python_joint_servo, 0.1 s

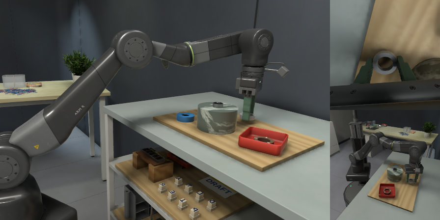R joints -51 56 21 0 102 50, 548 498 919, 1 0 -100, 1 -100 0, 47. Torso joints 253. Base. Camera 720 -347 1154, -47 84 -27, 87 50 3
arm.servo_j([-0.891, 0.979, 0.374, -0.007, 1.786, 0.877])
arm.gripper.move(0.047)
torso.move(0.253)
base.move(0.000, 0.000, 0.000)

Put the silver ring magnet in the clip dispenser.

arm.servo_j([-0.888, 0.971, 0.276, -0.004, 1.887, 0.874])
arm.gripper.move(0.041)
